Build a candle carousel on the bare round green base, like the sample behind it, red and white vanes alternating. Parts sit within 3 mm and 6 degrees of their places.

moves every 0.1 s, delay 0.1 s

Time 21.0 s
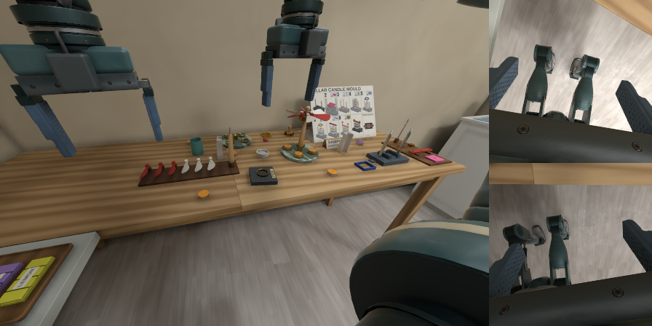C532 R523523346501600500589500545110e579487299 L448531309500600500590500544110e408490246 E474532

hold
R500498500 L500498500
R500494500e500494500 L500494500e500494500
R500487500e500487500 L500487500e500487500
R500481500e500481500 L500481500e500481500
R500477500e499478500 L500476500e501478500
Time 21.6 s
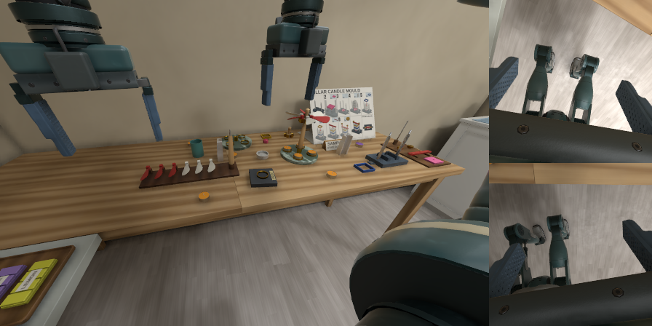C532 R523522346501600500589500545110e578487299 L448531309500600500590500544110e408490246 E474532

R500474500e498477499 L500474500e502477500
R500476500e499478500 L500476500e501478500
R500478500e500479500 L500478500e500479500
R500479500e500479500 L500479500e500479500
R500479500e500479500 L500479500e500479500
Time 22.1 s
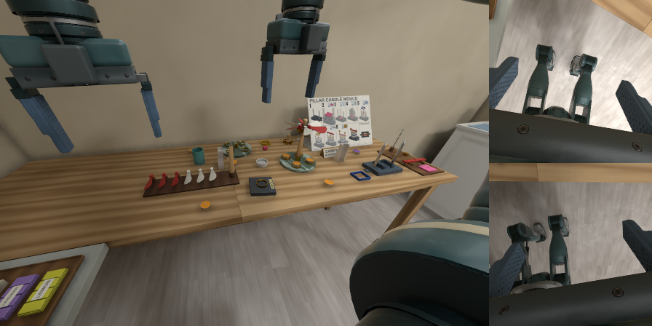C532 R523521346501600500589500545110e578486299 L448529309500600500590500544110e409490246 E474532

R500480500e501479500 L500480500e499479500
R500478500e500478500 L500478500e500478500
R500480500e500479500 L500480500e500479500
R500480500e500479500 L500480500e500480500
R500479500e500479500 L500480500e500480500
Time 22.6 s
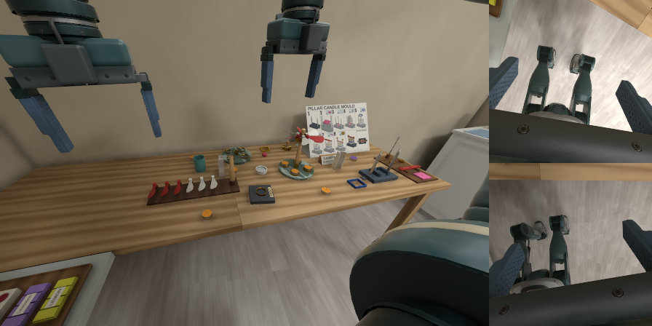C532 R523521346501600500589500545110e578486299 L448530309500600500590500544110e409490246 E474532

R500479500e500479500 L500479500e500479500
R500479500e500479500 L500479500e500479500
R500480500e501479500 L500480500e500479500
R500481500e501479501 L500481500e499479500
R500484500e502480501 L500484500e498479500
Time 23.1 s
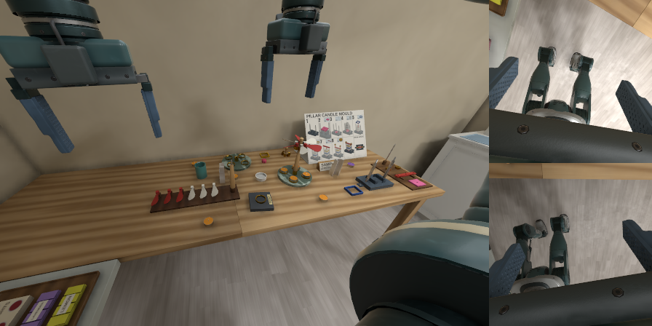C532 R523521346501600500589500545110e578486299 L448530309500600500590500544110e408490246 E474532

R500490500e502486501 L500489500e498485500
R500496500
hold
hold
R500499500
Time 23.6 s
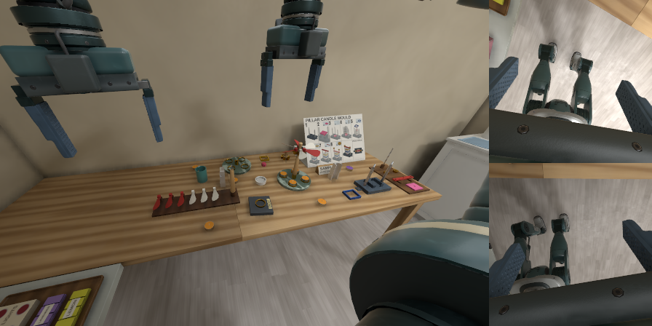C532 R523523346501600500589500545110e579487299 L448531309500600500590500544110e408490246 E474532

hold
L501500501
L502500504
L503504508
L506518516500501500500
L508534524501503501460
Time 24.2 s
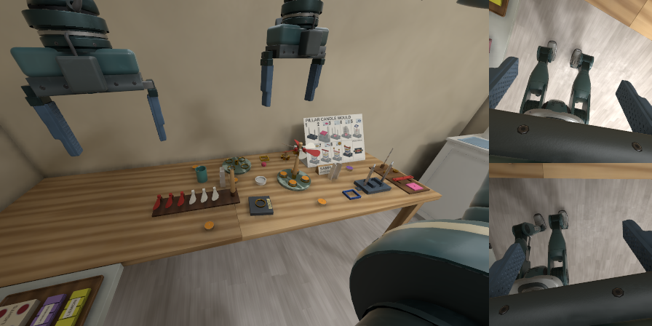C532 R523523346501600500589500545110e579487299 L449534313500600500590500544110e410492250 E474532

L510547530502506501460
L511554533503508501460e508521526
L511557533504510501460e510522526
L511558533505511502467
L511558532505511502500
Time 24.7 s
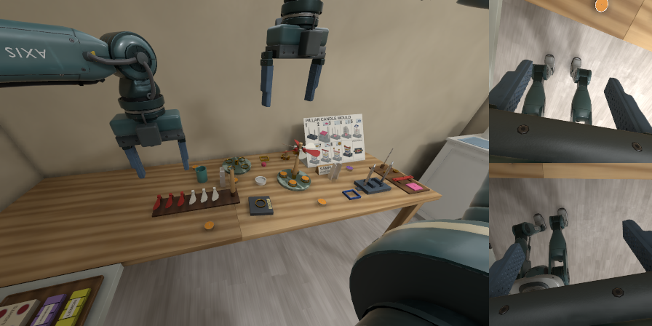C532 R523523346501600500589500545110e579487299 L455562329498600505595500530073e414503263 E474532

L511559532505511501500
L511560531505511501500
L510561530505511501500e515534521
L509561528505511500500
L508562526505511500500
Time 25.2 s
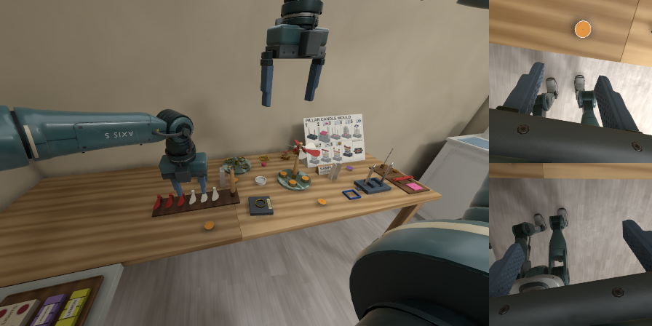C532 R523523346501600500589500545110e579487299 L461597346499599514600500509058e421522276 E474532

L508563523505510500500
L507562520505510500500
L505559515504508500500
L502552510503505501500
L501538506
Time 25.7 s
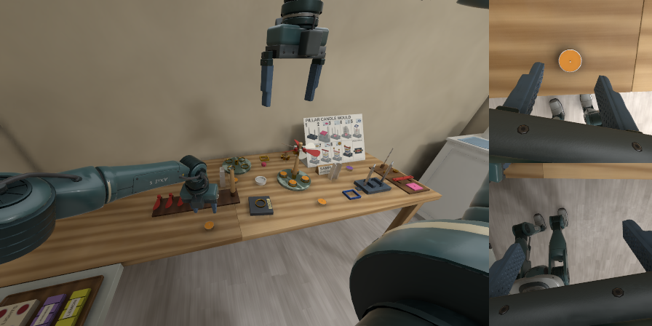C532 R523523346501600500589500545110e579487299 L464624353501598520600500496058e429544281 E474532

L500525503501501500500
L500514501
L500508500e499509499
hold
hold
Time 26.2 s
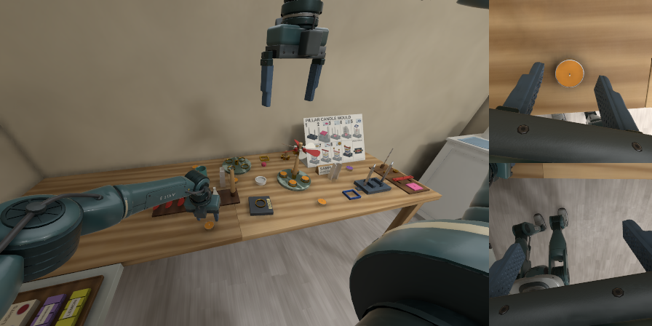C532 R523523346501600500589500545110e579487299 L464632354501598521600500495058e430550281 E474532

L499500500
hold
L500502500
L501507499
L502513499500500500489
L502517499
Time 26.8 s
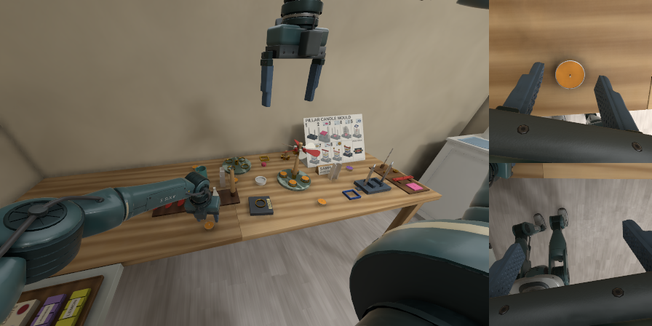C532 R523523346501600500589500545110e579487299 L464636354501598521600500495052e431552281 E474532

L501518500
L500513500
L500508500
hold
hold
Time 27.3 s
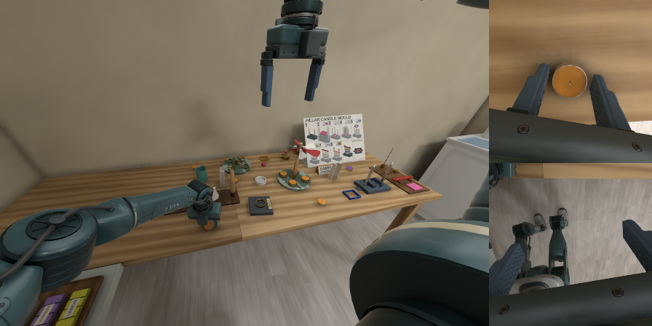C532 R523523346501600500589500545110e579487299 L464641354501598521600500495047e433556281 E474532

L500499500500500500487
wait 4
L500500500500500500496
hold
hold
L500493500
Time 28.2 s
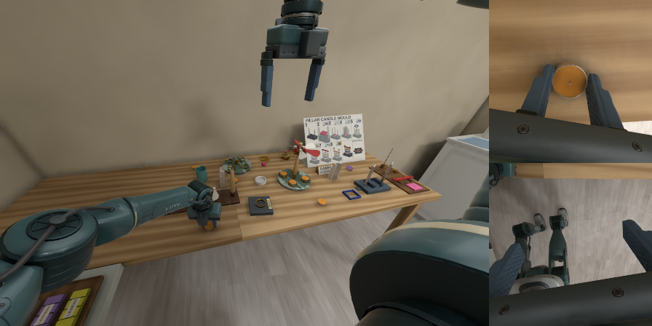C532 R523523346501600500589500545110e579487299 L464641354501598521600500495036e433556281 E474532

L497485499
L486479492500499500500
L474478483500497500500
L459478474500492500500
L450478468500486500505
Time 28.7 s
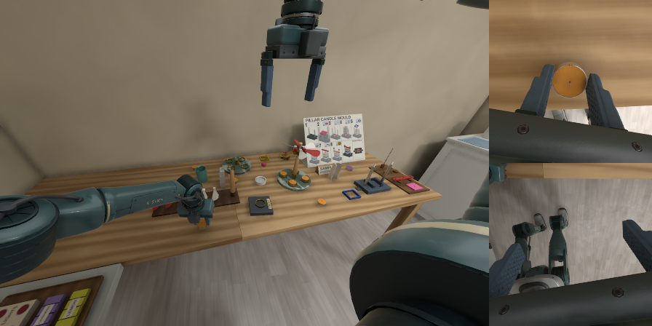C532 R523523346501600500589500545110e579487299 L455631348500598521600500500037e418545278 E474532

L444479465500480500500
L443481464499475500500e457469472
L442483464499472500500e462471470
L441483463499471500500e462476465
L441484462499471500500e460489461
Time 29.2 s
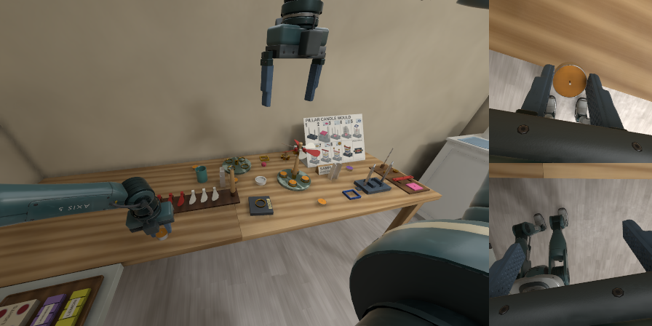C532 R523523346501600500589500545110e579487299 L425621329491598519591500542036e395529263 E474532

L441485462499472500500
L442485463500472500500e464498455
L442485463500472500500e468499453
L442486463499472500500e474499455
L443485463499472500500e477504454
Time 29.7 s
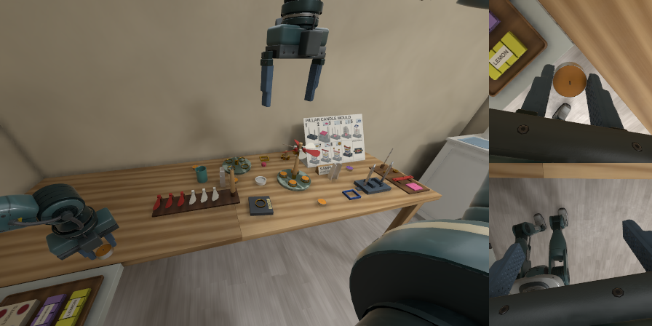C532 R523523346501600500589500545110e579487299 L394613309484598512558500581036e378528239 E474532

L443485463500472500500e480507453
L443485463500473500500e485504456
L445485465499478501500
L451486468499485501500
L462490475500491500500
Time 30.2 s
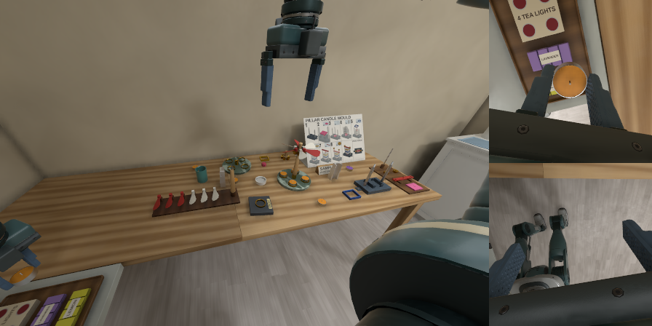C532 R523523346501600500589500545110e579487299 L366605291480598504520500598036e370530216 E474532

L473493483500496500500e496509479
L484497490
L490500494
hold
L499500500500499500500
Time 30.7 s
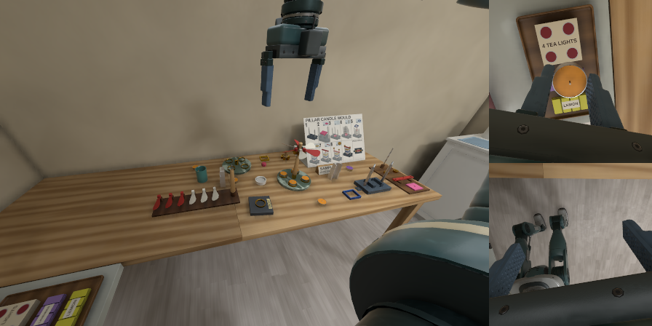C532 R523523346501600500589500545110e579487299 L357603285480598503516500599036e369532210 E474532

hold
hold
hold
B502499495
B507496486
B512493475
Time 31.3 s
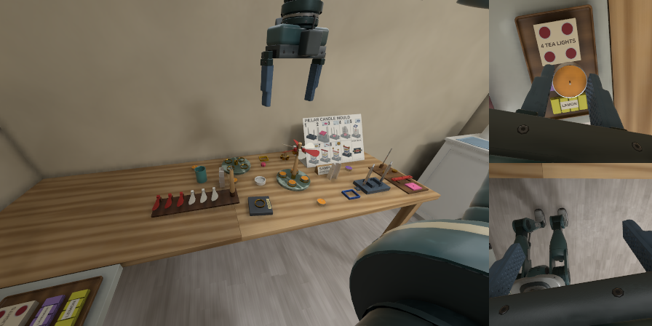C532 R523523346501600500589499545110e579487299 L357603285480598503516500599036e369533210 E474532

B517490465
B521488455
B526485446
B529483439
B532481432
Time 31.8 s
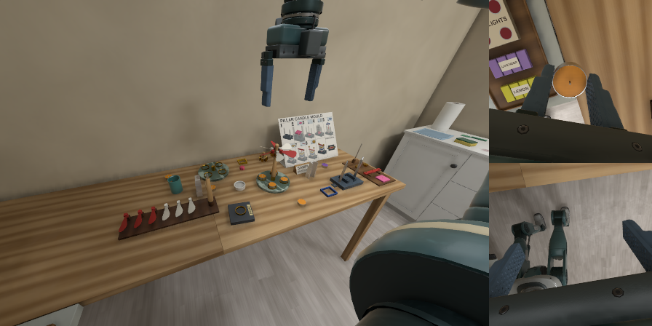C532 R523523346501600500589500545110e579487299 L358603285480598503516500599036e369532210 E474532

B534479427
B537477422
B538476418
B539476416
B539476416
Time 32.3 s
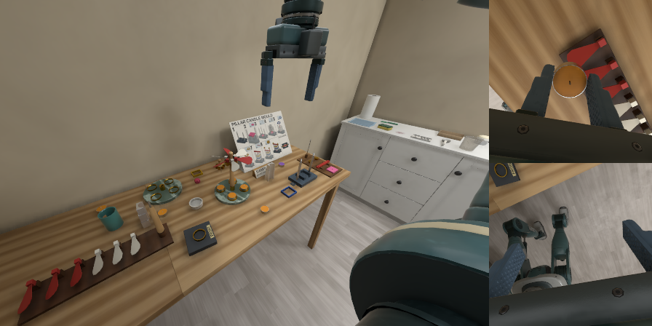C532 R523523346501600500589500545110e579487299 L358603285480598503516500599036e369532210 E474532

B539476418
B537477419
B536478423
B534479427
B531481434
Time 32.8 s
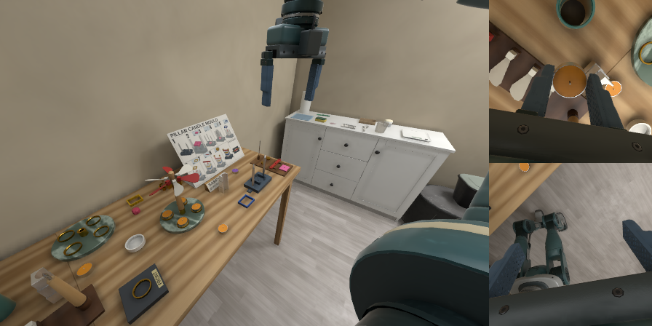C532 R523523346500600500589500545110e579487299 L357603285480598503516500599036e369532210 E474532

B528483440
B524486448
B520488458
B516491468
B511494477
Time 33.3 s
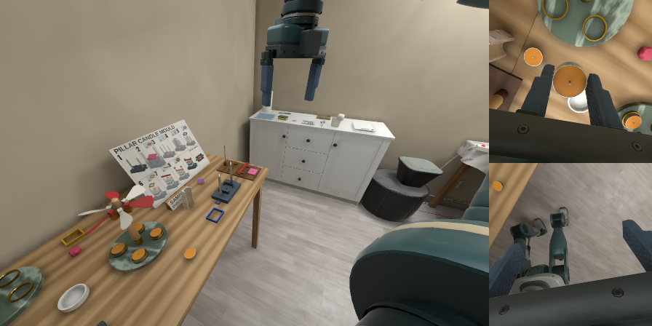C532 R523523346500600499589500545110e579487299 L357603285480598503516500599036e369532210 E474532

B506497487
hold
hold
hold
hold
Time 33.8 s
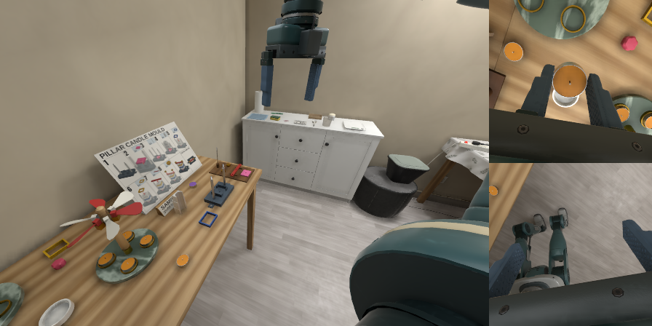C532 R523523346501600500589500545110e579487299 L357603285480598503516500599036e369532210 E474532

hold
E506501
E524502
E552505
E585508
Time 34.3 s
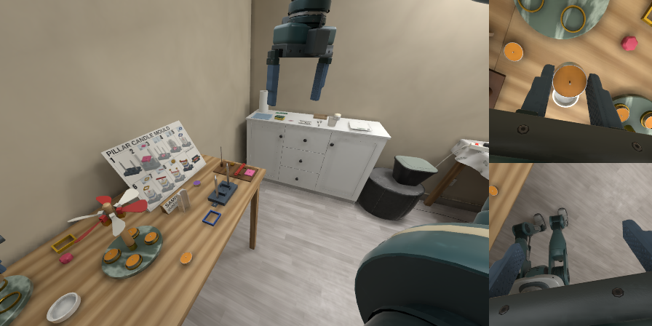C533 R533523344501600500593500538110e584487292 L362603296480598505523500597036e368532220 E478533

E615511
E639513
E655515
E663516
E662516
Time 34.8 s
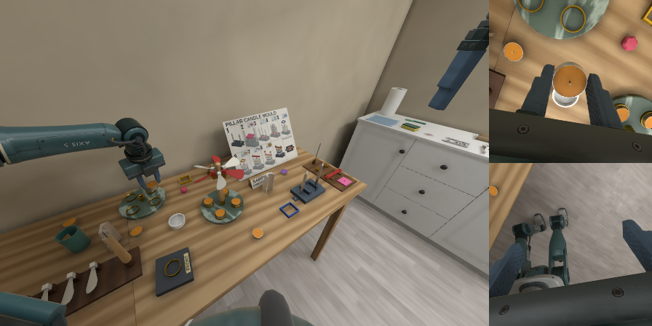C537 R600521295500600499595500469110e606485222 L440602369488598517581500559036e395531307 E518537

E652514
E633512
E607510
E574507
hold
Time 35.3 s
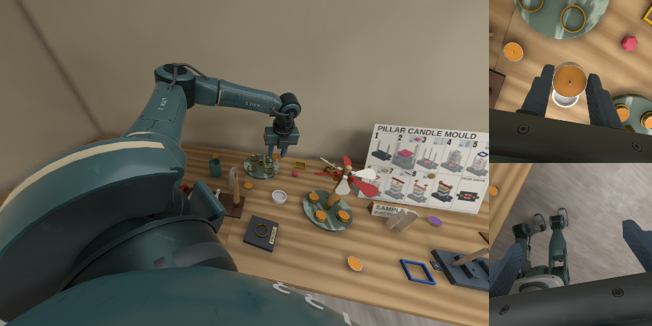C540 R620520217500600499555500416110e580484157 L541600375501598521600500496036e468529355 E557540

hold
hold
hold
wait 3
L497496504
L493494509
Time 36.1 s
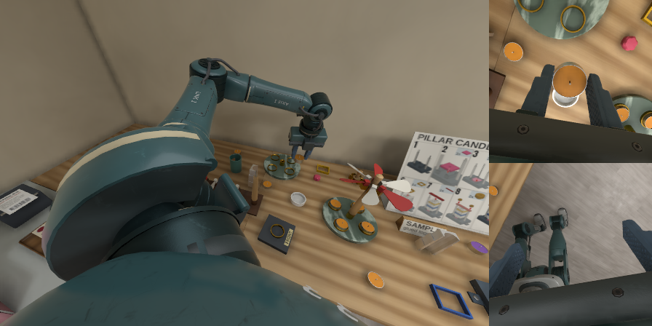C541 R619520209500600499549500413110e575483152 L551600372502598520599500489036e476529357 E561541

L485503520
L477517531
L471532539500499500500
L470540541
L474545536
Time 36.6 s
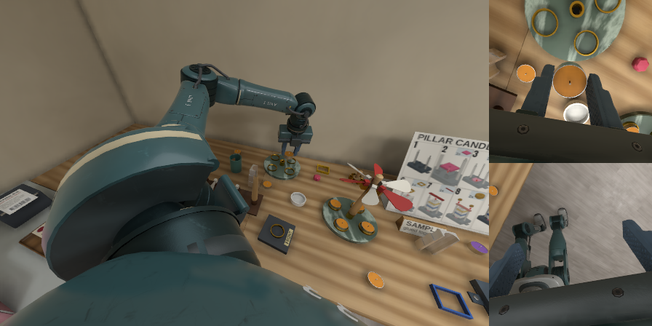C541 R619520209500600499549500413110e575483152 L539610388502598520599500490036e468535357 E561541

L480546528500499500500
L487538517
L494527508
L499515502
L500509500
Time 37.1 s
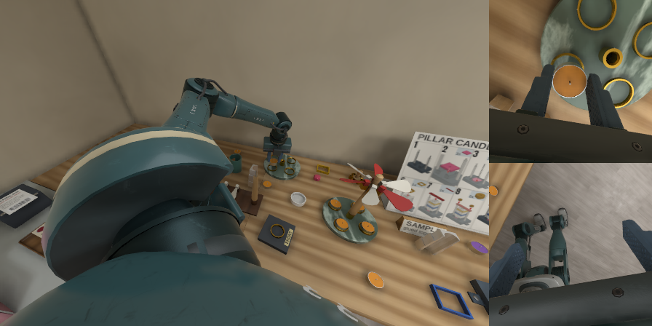C541 R619520209500600499549500413110e575483152 L532627397502598520600500491036e470540358 E561541

hold
hold
hold
L499506500
L498511500499500500500
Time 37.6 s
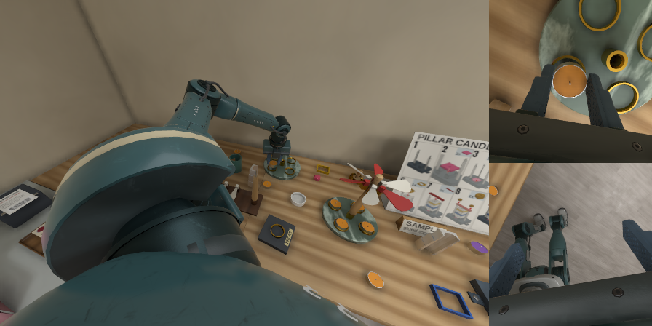C541 R619520209500600499549500413110e575483152 L532629397502598520600500491036e470541358 E561541

L499512500
L500509500
hold
hold
L500500500
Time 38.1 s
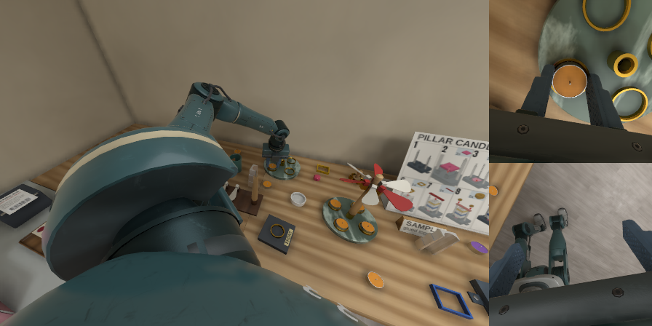C541 R619520209500600499549500413110e575483152 L532633397502598519600500491036e471542358 E561541

hold
L500500500500500500510
hold
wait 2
L500499500
L500492499
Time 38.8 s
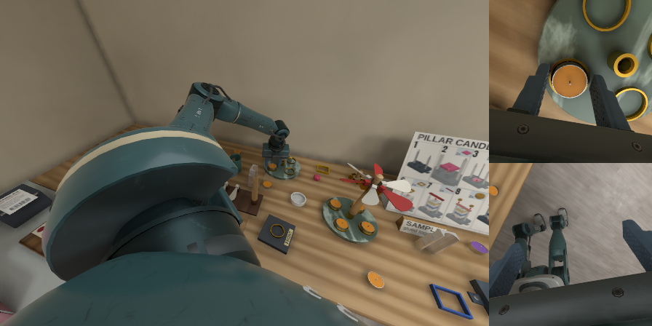C541 R619520209500600499549500413110e575483152 L532633397502598519600500491046e471542358 E561541

L500484496
L500478483
L499476466500500501512
L499477449499500501500
L499480438498500500500
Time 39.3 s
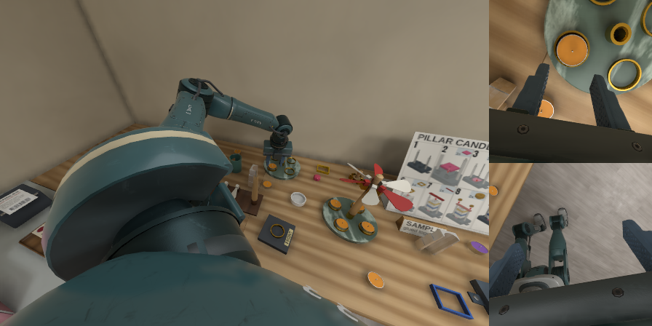C541 R619520209500600499549500413110e575483152 L532622384501598519600500491056e463539357 E561541

L499483433498500500500
L500484431497500500500
L502486431497500501500
L506486430496500501500e517493502
L512486432496500501500e528489504
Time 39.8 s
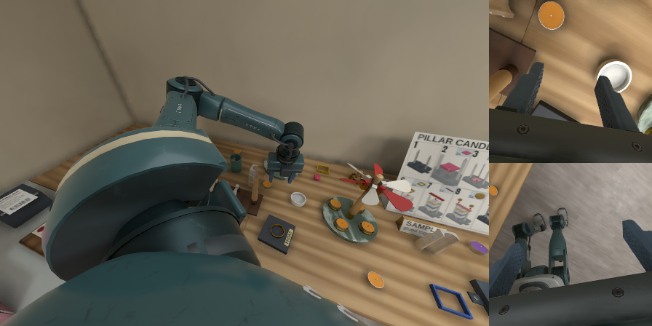C541 R619519209500600499549500413110e575483152 L534613345501599514600500491058e462537357 E561541

L518486434496500501500e540488504
L526486437496500501500e554487501
L533486440496500501500e563487496
L540485443497500500500e566487491
L545485447497500500500e567489484
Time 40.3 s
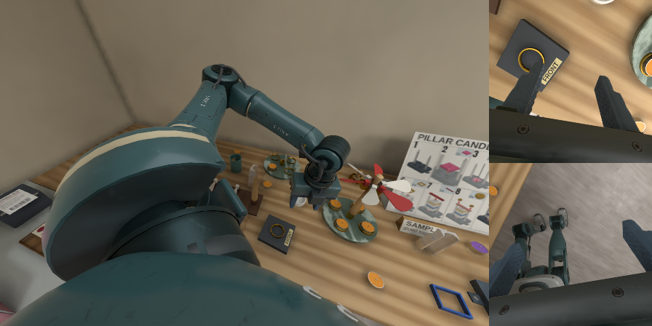C541 R619519209500600499549500413110e575483152 L547606316500600509600500491058e490531356 E561541

L550486453496500500500e564491478
L555489457496500500500e561495473
L557495459496500500500e558500469
L555505460496500500500
L551521464
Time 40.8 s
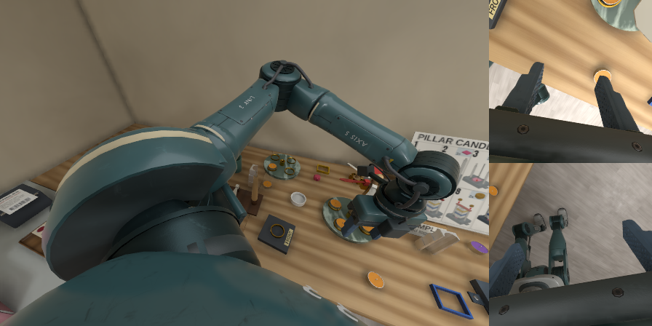C541 R619520209500600499549500413110e575483152 L575602293499600503600501491058e522529341 E561541

L545536469497500499500
L532548479
L519553488
L509544495
L503531500
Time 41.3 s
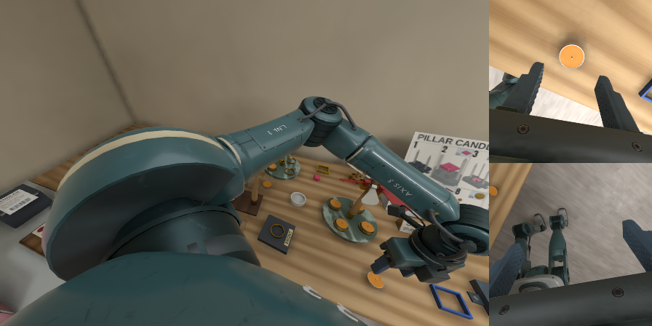C541 R619520209500600499549500413110e575483152 L590624282499600500600501491058e536544328 E561541

L501518501
L500511501
hold
L500502501
hold
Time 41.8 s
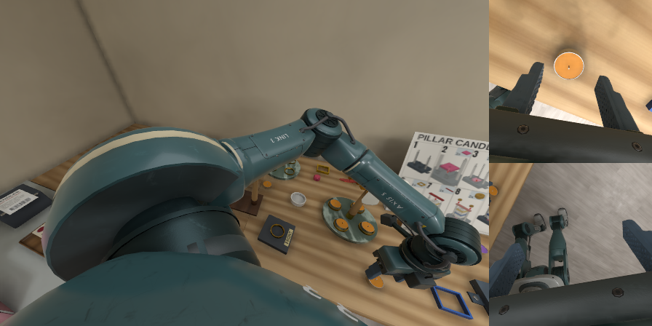C541 R619520209500600499549500413110e575483152 L590630283500600501600500491058e536547328 E561541

hold
L499506500499500500500
L498513499499500500489
L499518500
L500518500
L500514500
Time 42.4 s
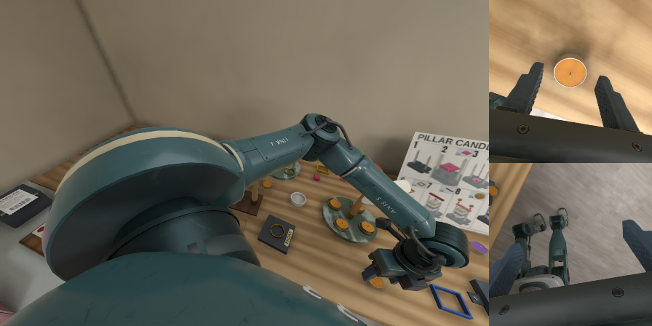C541 R619520209500600499549500413110e575483152 L590636282500600500600500491058e536551327 E561541

L500508500
L500503500
hold
L500500500500500500486
L500500500
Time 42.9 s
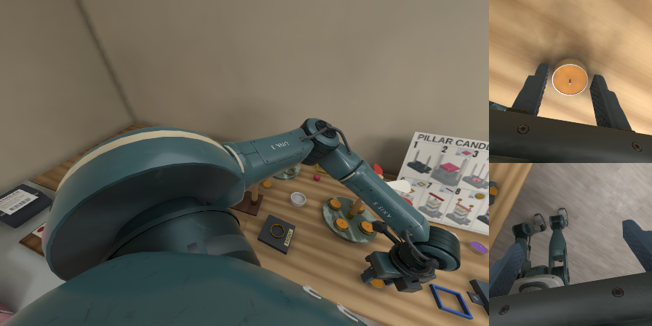C541 R619520209500600499549500413110e575483152 L590638282500600500600500491039e536552327 E561541

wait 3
L500500500500500500496
hold
hold
L500491500
L500479500
L498460501e498474507
